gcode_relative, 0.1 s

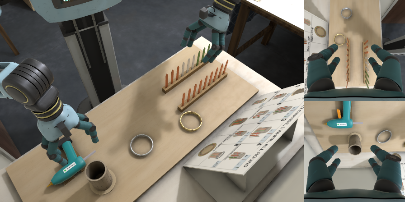R 566 -181 209, 19 7 -98, -25 97 2, 74, tips 19 -45 132, 19 45 132, -19 45 132, -19 -45 132. L 436 257 230, 13 -53 -84, -97 -25 0, 76, tips 19 46 132, 19 -46 132, -19 -46 132, -19 46 132. Base. Camera 893 -107 777, -52 23 -82, 43 90 -3

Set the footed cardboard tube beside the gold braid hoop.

T1 G91 G1 X0.0 Y0.0 Z0.0 A0.0 B0.0 C0.0 S57.7
T1 M100 (thumb) 0.0 9.3 -1.1
T1 M100 (index) 0.0 -13.4 -1.6
T1 M100 (middle) 0.0 -13.4 -1.6
T1 M100 (ring) 0.0 13.0 -1.6
T2 G91 G1 X0.0 Y0.0 Z0.0 A0.0 B0.0 C0.0 S71.0
T2 M100 (thumb) 0.0 -6.1 -0.3
T2 M100 (index) 0.0 10.2 -0.2
T2 M100 (middle) 0.0 10.1 -0.2
T2 M100 (ring) 0.0 -10.2 -0.2
